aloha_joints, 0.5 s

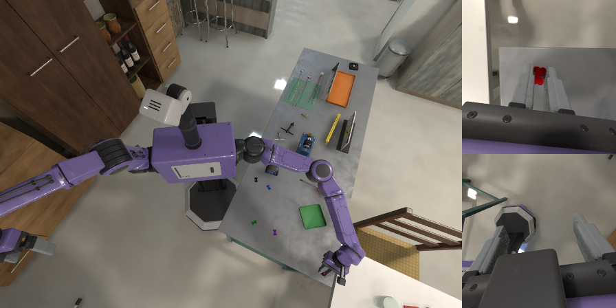R joints 159 -13 -64 81 79 -121 -19, 411 -458 458, 20 9 -98, 9 -99 -7, 94. L joints 84 71 78 64 100 68 -76, 576 523 17, 34 -29 -90, -65 -76 0, 18. Torso joints 746. Base. Camera 487 115 1119, -45 4 -89, 10 100 -1
[1.474, 1.237, 1.362, 1.113, 1.754, 1.183, -1.332, 0.19, 2.770, -0.223, -1.123, 1.406, 1.380, -2.119, -0.323, 1.00, 0.746, 0.000, 0.000, 0.000]

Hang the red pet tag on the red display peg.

[1.526, 1.321, 1.371, 1.233, 1.707, 1.165, -1.196, 0.18, 2.771, -0.223, -1.125, 1.407, 1.380, -2.118, -0.326, 1.00, 0.746, 0.000, 0.000, 0.001]
